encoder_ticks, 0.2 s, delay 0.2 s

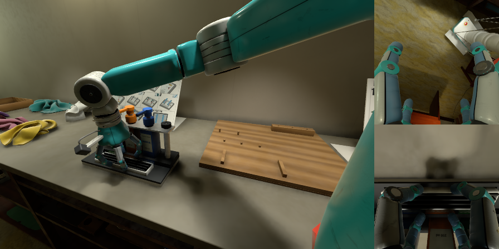R joints 71 34 -79 73 73 -79 75, 534 -194 846, 6 -14 -99, 93 -34 10, 60, tips 0 -36 123, 37 0 123, 0 37 123, -37 0 123. L joints 87 78 -45 116 -62 113 -25, 347 301 1217, 0 0 -100, 0 -100 0, 126, tips 0 73 123, 73 0 123, 0 -73 123, -73 0 123. Torso joints 484. Base. Head -46 23. Camera 141 -66 1114, 64 -66 -39, -72 -70 0
2853,2439,1144,2880,2880,1148,2905,60,0,-36,123,37,0,123,0,37,123,-37,0,123,3035,2941,1541,3362,1347,3332,1764,126,0,73,123,73,0,123,0,-73,123,-73,0,123,484,0,0,2048,1529,2311

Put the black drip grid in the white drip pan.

2857,2440,1147,2891,2881,1141,2915,60,0,-37,123,37,0,123,0,37,123,-37,0,124,3035,2941,1541,3363,1347,3332,1764,126,0,73,123,73,0,123,0,-73,123,-73,0,123,484,0,0,2048,1531,2311
